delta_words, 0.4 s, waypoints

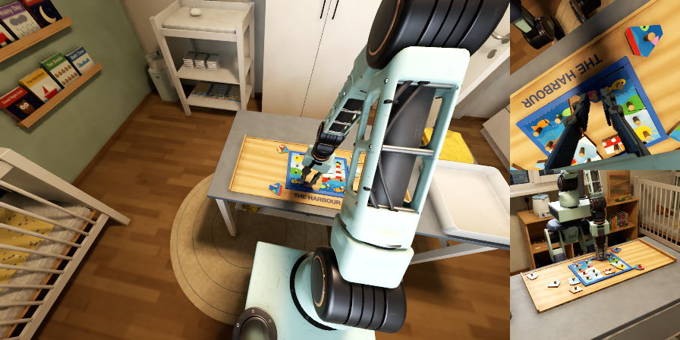R 226 679 398, 0 100 0, -89 0 46, 24. Base. Camera 727, 0 83 55, 100 0 0

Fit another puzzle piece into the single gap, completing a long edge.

R left 48 up 21 near 6 cw 1 B500500500
